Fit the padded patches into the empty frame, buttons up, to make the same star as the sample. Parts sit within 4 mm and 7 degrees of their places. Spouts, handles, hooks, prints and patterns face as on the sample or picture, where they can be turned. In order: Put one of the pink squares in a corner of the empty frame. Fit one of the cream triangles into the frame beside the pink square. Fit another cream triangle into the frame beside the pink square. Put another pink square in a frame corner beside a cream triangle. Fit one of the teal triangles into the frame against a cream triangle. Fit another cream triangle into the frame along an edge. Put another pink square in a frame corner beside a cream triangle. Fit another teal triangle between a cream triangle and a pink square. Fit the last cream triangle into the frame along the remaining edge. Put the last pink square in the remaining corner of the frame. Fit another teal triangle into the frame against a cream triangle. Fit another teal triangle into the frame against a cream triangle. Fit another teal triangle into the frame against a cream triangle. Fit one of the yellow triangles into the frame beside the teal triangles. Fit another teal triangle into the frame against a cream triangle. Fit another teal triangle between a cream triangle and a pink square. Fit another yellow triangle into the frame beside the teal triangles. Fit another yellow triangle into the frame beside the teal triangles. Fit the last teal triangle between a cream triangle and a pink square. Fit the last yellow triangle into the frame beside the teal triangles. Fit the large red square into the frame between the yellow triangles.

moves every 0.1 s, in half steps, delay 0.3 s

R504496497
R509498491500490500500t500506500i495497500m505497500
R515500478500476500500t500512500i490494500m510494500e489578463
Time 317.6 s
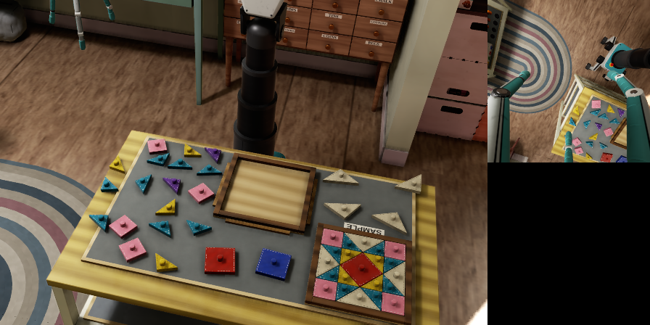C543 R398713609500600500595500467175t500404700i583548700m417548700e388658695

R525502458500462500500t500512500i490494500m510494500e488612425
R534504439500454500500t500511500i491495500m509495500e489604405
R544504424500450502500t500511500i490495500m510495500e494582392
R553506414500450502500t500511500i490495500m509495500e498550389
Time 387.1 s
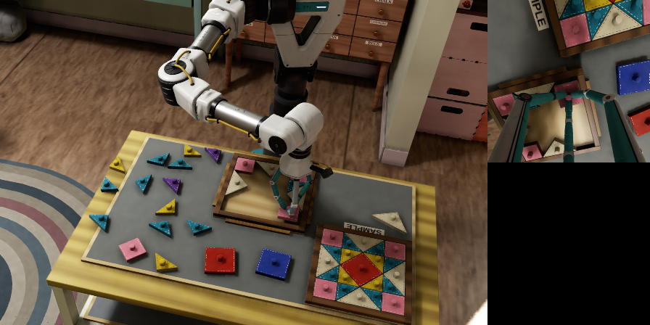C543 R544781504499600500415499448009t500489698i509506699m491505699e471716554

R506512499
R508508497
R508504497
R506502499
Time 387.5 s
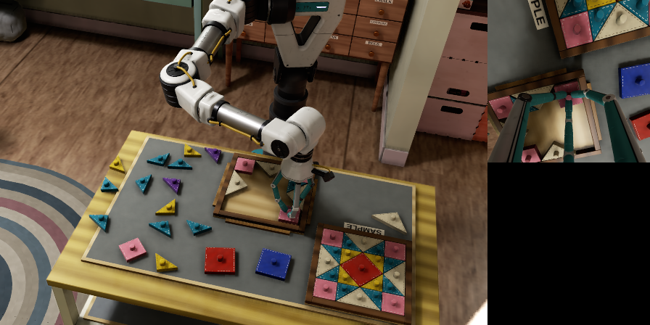C543 R545783504499600500415499447009t500489698i509506699m491505699e472717554

hold
R502500502
hold
R502498502
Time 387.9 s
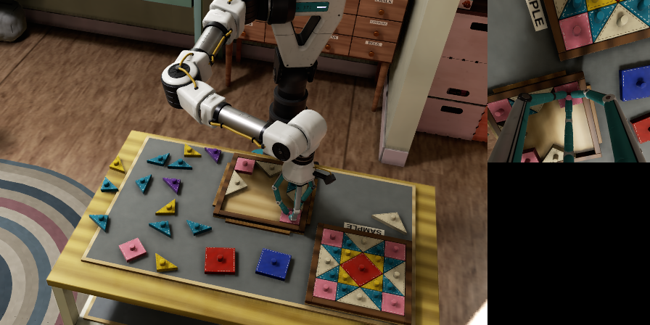C543 R546784503499600500415499447009t500489698i509506699m491505699e473718553

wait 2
Rt500507498i490494496m510494496
Rt500501500i500500501m500500501
Rt500499500i501500500m499500500
Rt500498500i501501500m499501500
Ri501501499m499501499
Rt500498499i502501499m498501499
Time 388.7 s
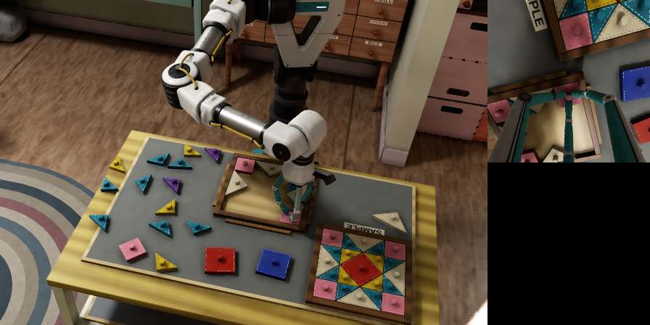C543 R546784503499600500415499447011t500488699i510506699m490506699e473718553

Rt500498500
Ri503501500m497502500
R500490502t500498501m497502501
R500478502t500498501i502501501
R484464500
R457454496m499500500
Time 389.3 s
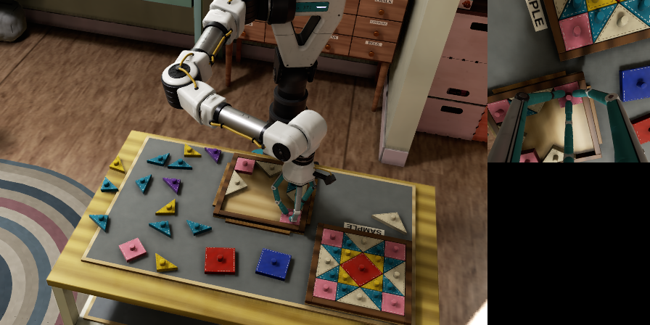C543 R546784503499600500415499447018t500484698i513508698m487508699e473718553

R420454488t500499500
R387460485500502498500
R368474481
R358484478
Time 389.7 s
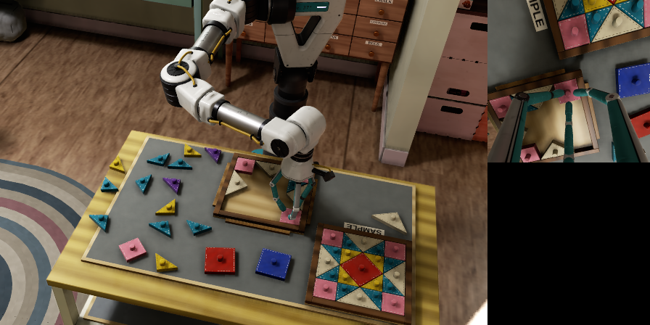C543 R544781503498600500415499447022t500482699i515509699m485509700e472716554

R354492479500502500500
R354496479
R354500479
R354506479e442490546
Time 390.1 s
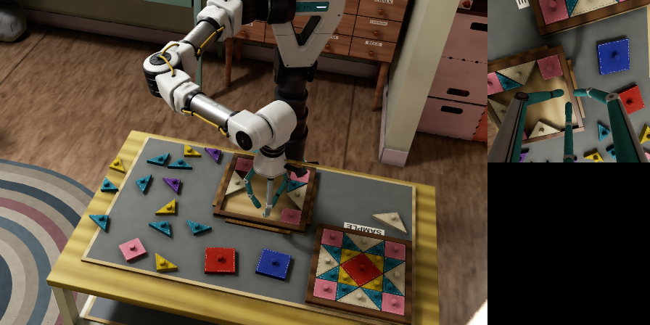C543 R525776500500600500415500448023t500482699i515509699m484509699e460713560

R364520480500502500500
R379536484
R410544488
R447546493
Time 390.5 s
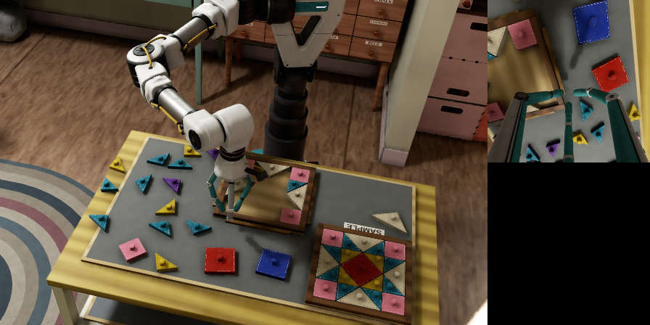C543 R501776496500600500414500448023t500482699i515509699m484509699e449712568

R478536499
R496524501
R500514502
hold
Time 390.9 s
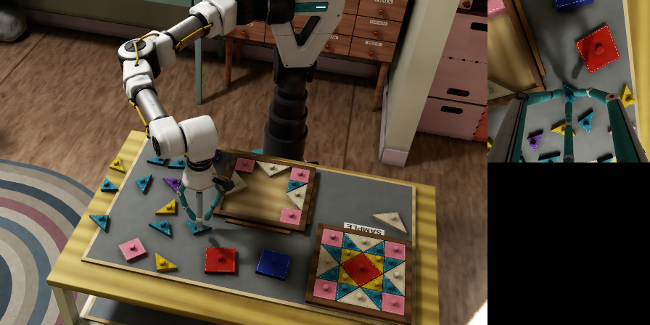C543 R485782493500600501414501449023t500482699i515509699m484509699e444713572

hold
hold
hold
Rt500505500i496498500m504498500
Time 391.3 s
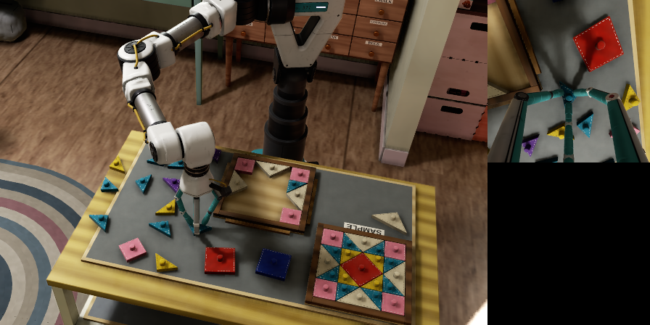C543 R484786493500600500414500449023t500482699i515509699m484509699e444715573

hold
Rt500505500i496497500m504498500
Rt500505500i495497500m505498500
Rt500505500m505497500
Rt500506500i495497500m505497500
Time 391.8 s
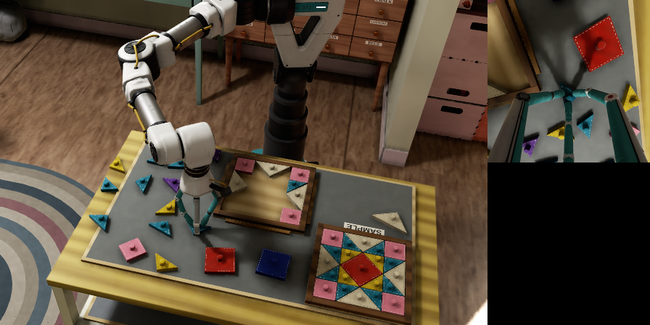C543 R484786493500600500414500449018t500485700i513508700m486508700e444715573

Rt500507499i494496499m506496499
Rt500507499i493496499m507496499
Rt500503499i493496499m507496499
Ri493495499m503498499
